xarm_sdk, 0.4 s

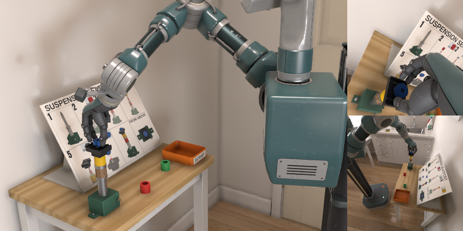R 557 -69 982, 1 -1 -100, 80 -60 1, 34, tips 15 23 124, 24 72 126, 6 72 126, -10 41 66, -22 39 60. Base. Camera 136 979 1469, 18 -92 -36, -98 -18 -3
arm.set_servo_cartesian([556.7, -68.7, 982.2, 179.4, -0.1, 52.9])
arm.set_gripper_position(301)
arm.move_thumb(15.1, 22.6, 124.2)
arm.move_index(23.6, 71.6, 125.7)
arm.move_middle(6.4, 71.7, 125.6)
arm.move_ring(-10.0, 40.6, 66.2)
arm.move_little(-21.6, 39.4, 59.6)
base.move(0.0, 0.0, 0.0)

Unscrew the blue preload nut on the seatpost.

arm.set_servo_cartesian([555.1, -67.3, 981.1, 179.9, 0.1, 1.3])
arm.move_thumb(15.1, 22.7, 124.2)
arm.move_index(23.2, 72.3, 125.3)
arm.move_middle(6.4, 71.4, 126.0)
arm.move_little(-21.8, 39.6, 59.0)
